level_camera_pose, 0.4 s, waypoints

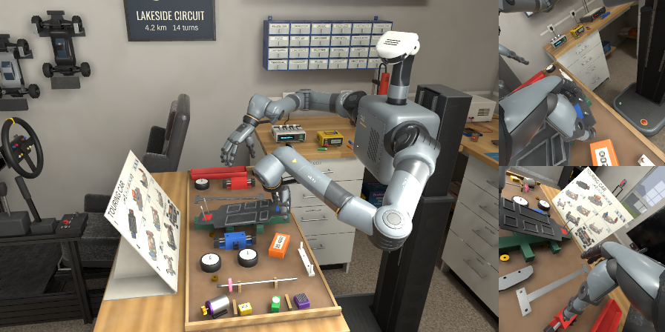R -28 565 1315, 1 100 0, -79 1 -62, 96, tips 17 -13 122, 29 106 123, 6 107 125, -18 107 121. L 122 634 1056, 19 98 -2, -12 1 -99, 61, tips 17 -8 124, 27 -87 124, 6 -83 124, -16 -88 121. Base. Camera 737, 0 41 91, 100 -1 0
R493641579501600500421501438096t500500500i500500500m500500500r500500500 L531659514519598498488501401061t500500500i500500500m500500500r500500500 B500500500

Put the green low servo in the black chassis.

L529656502522597494471501404048t500491500i500506501m500499501r500502500
